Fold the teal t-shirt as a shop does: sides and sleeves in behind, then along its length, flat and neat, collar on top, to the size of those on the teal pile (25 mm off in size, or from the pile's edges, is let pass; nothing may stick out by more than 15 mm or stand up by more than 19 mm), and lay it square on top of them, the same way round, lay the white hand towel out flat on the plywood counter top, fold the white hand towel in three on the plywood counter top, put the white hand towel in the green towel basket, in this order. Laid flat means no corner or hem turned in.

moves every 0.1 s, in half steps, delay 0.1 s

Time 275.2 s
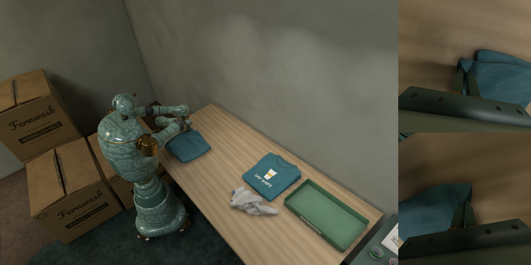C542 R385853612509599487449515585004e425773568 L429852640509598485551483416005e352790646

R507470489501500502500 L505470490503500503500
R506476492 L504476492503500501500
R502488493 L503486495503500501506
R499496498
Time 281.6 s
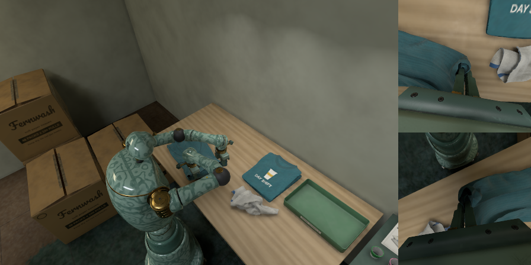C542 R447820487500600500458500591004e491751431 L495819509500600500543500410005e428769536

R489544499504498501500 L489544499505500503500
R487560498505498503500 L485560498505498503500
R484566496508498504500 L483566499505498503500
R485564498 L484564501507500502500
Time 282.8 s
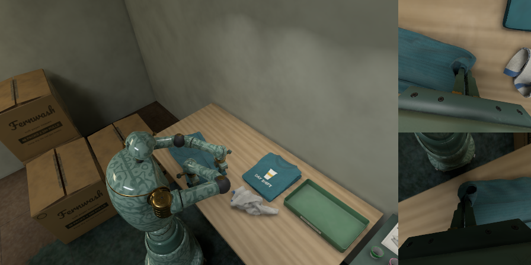C542 R443840486497600506456493590004e490767430 L490839509497600506543507410005e425779535

hold
B504494500
B509485500
B513478500
R503500497501500502500 B515476500
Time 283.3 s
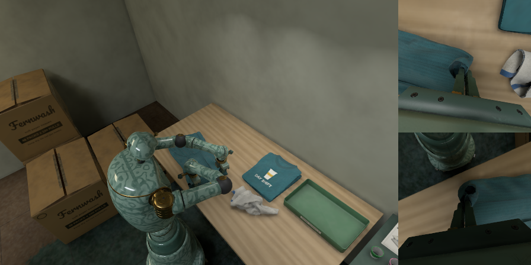C542 R449840483497600506456493590004e496767427 L496839506497600506543507410005e431779532

B513479500
B508487500
L496498501
hold
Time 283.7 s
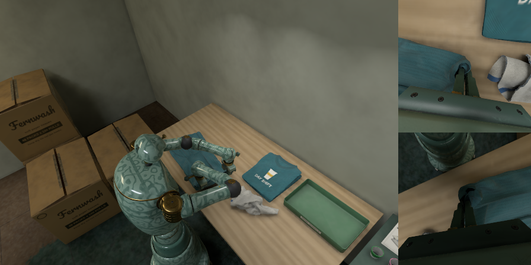C542 R456840480497600507456493590004e503767424 L503839503497600506543507410005e438779528

hold
hold
hold
hold
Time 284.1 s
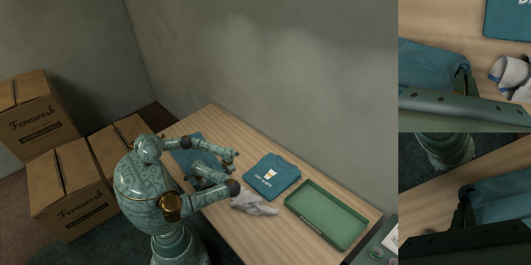C542 R455840480497600506456493590004e502767424 L502839503497600506543507410005e438779528

hold
hold
hold
R501510496503500501500 L501510496503500501500
R501522491505500503500 L501522491505500503500
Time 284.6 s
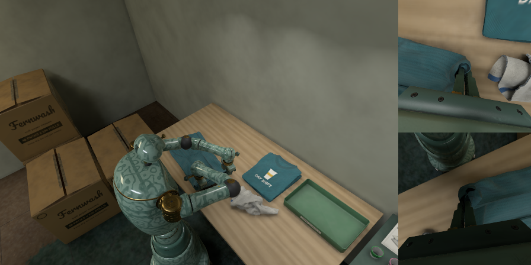C542 R455840480497600507456493590004e503768423 L502839503497600506543507410005e438780527

R504532486507500502500 L504532486507500502500
R505536484507500502500 L506536486507500502500
R504538484508500504500 L504538484507500502500
R504538486508500504500 L504536484507500502500
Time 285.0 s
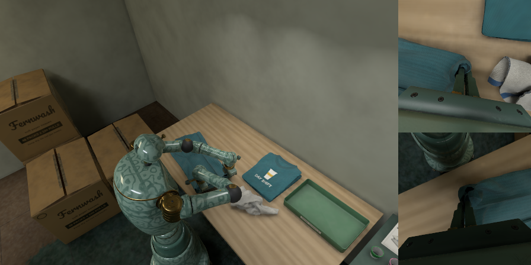C542 R456847477494599511456487589004e503775416 L503847500494599511543512411005e440782519

R504534486507500502500 L504532486507500502500
R505528488505500503500 L503526489507500502500
L502514493
R499504498
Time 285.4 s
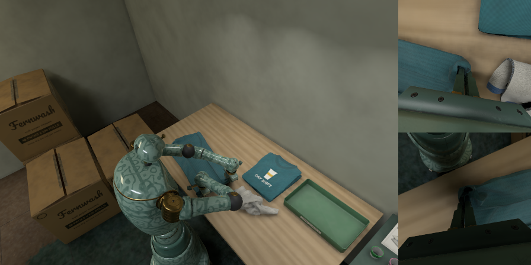C542 R457854474492598515457483589004e503780411 L504854497492598516543517411005e441784510

hold
hold
R500498500
hold
hold
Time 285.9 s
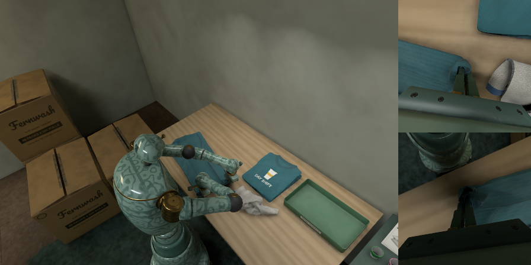C542 R457855474492598515457483588004e503780411 L504854497492598516543517411005e441784510

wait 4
R498498501500500500517 L498500501500500500517
hold
L500498500
hold
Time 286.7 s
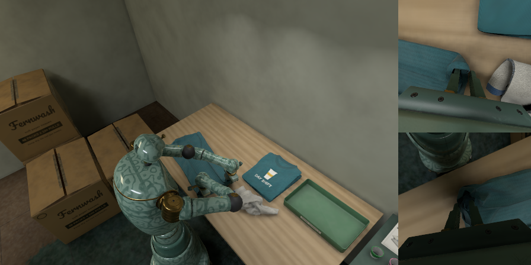C542 R457854475492598515457483588021e503780411 L504854497492598516543517411022e441784510

hold
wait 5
R501504497497500499500 L499502496497500499500
R502508493497500497500 L500506494495500497500
R503508491494500495500 L502510493495500497500
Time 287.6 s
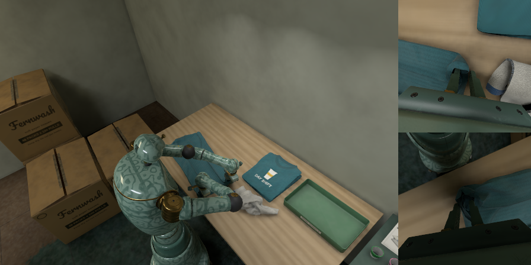C542 R457855474493599514457484589021e503780411 L504854497493599514543516411022e441784511

R503508491492500496500 L503510491493500498500
R505506488492500496500 L504506486492500496500
R507504481492500496500 L507504481492500494500
R511504476491500497500 L511502476490500495500
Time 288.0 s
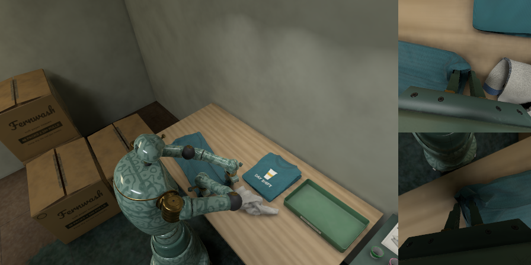C542 R458857472496599509456490589021e503779413 L505856494496599509543510411022e440785511

R514502471490500495500 L512502471491500497500
R513502473490500495500 L513500473490500495500
R508496479490500495500 L509496481490500495500
R503478491 L503480491
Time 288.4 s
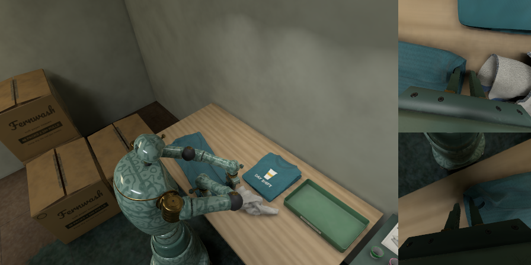C542 R461857466499600502456498590021e504777412 L508857489499600502544502410022e441785508

R498460501 L500460500
R495444506 L496442508
R491436511 L493436511
R487436525 L487438525e494474556
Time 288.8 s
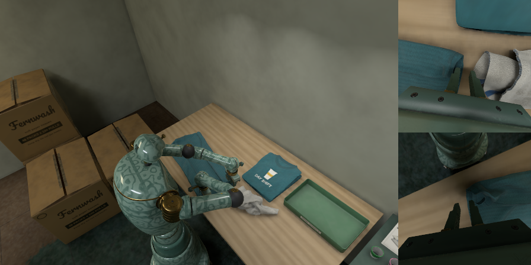C542 R461848466500600501456499590021e505769414 L508847489500600500544500410022e441782516

R481442539 L479442540
R472446553 L472446553
R470450558 L470450558
R469454556 L470454558
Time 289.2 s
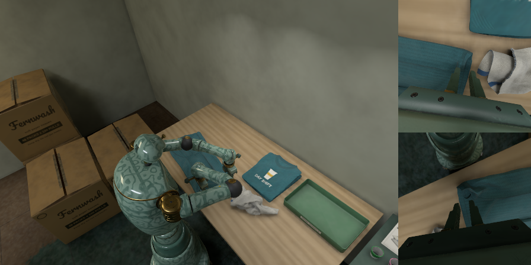C542 R456835476500600500456500590021e503760426 L503834498500600500544500410022e437777531

R474462550 L474462552
R484478530 L484478530
L494494508
hold
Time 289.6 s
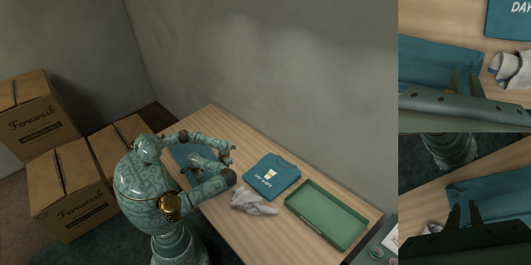C542 R452828484500600500456500590021e499756433 L499828507500600500544500410022e434775538

hold
R493534513500500500492e491534511 L487536504500500500492
R487568527e482562522 L475570506
R489576526 L472580504
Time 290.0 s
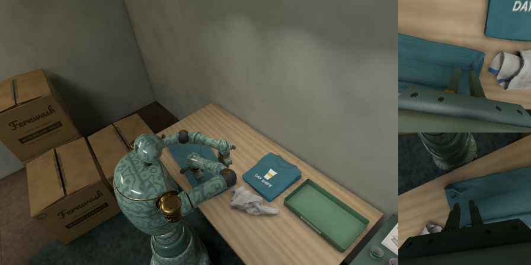C542 R451834486500600500456500590013e497763435 L497833507500600500544500410014e431780539

R491570519500500500500 L477572501
R493562513 L484562496
R498554507 L488554495
R501550502 L494546494
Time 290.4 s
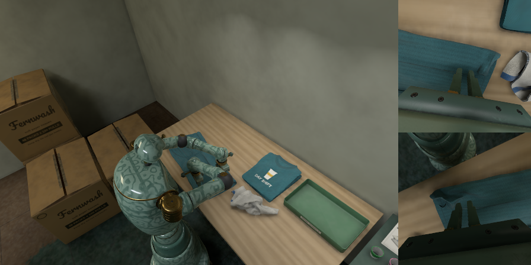C542 R450849490500600499456501590013e494773438 L493849508500600500544500410014e428788539

R503546497 L497540490
R507534489 L502530487
R510520484 L505520484
R512510479 L507508477
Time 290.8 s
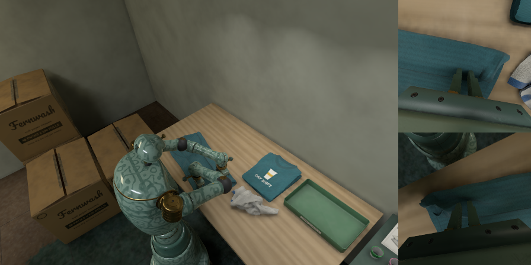C542 R451857489500600500456500590013e493778436 L493857505500600500544500410014e428792535

R516504476 L509502474
R518500476 L510498470
R521498473 L511498469
R522500468 L513498467
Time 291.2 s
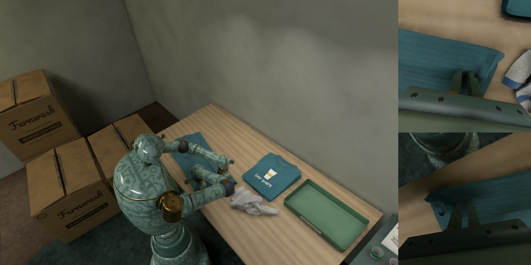C542 R455858484500600500456500590013e497778430 L495858500500600500544500410014e431792530

R522500468 L511500467
R522500470 L510500470
R522500468 L510500472
R525500465 L510498472
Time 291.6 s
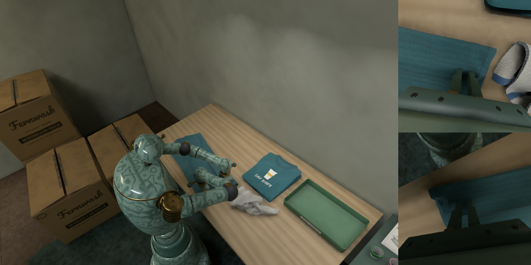C542 R460859477500600500456500590013e501777423 L497858493500600500544500410014e434791524

R526500463 L510498472
R526500463 L510500472
R524500463 L509500474
R518500469 L509498481
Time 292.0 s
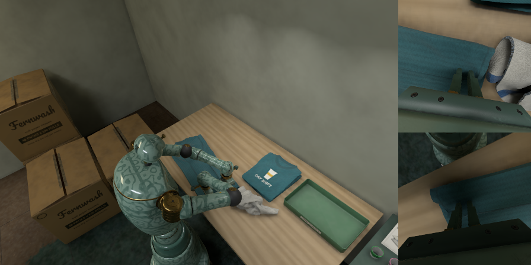C542 R465858469500600500456500590013e504776413 L500858487500600500544500410014e436791518

R514498479 L506496486
R507488487 L502490493
R500478494 L501480497
R495462497 L500464500
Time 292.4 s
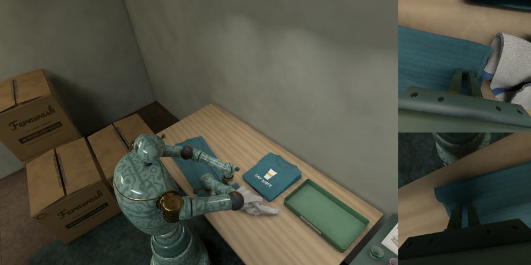C542 R468857465500600500456500590013e505774410 L501856484500600500544500410014e437790516

R494450500 L499454503
R487446506 L498450513
R482448516 L496448526
R474446531 L492448542
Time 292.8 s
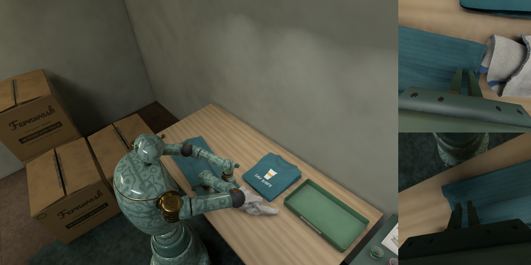C542 R466846465500600500456500590013e506766412 L501846486500600500544500410014e437786522

R467444542e489466552 L491444559e491468557
R462440552e482464562 L489440573
R460442554e478462563 L490442574
R473464535 L492462549
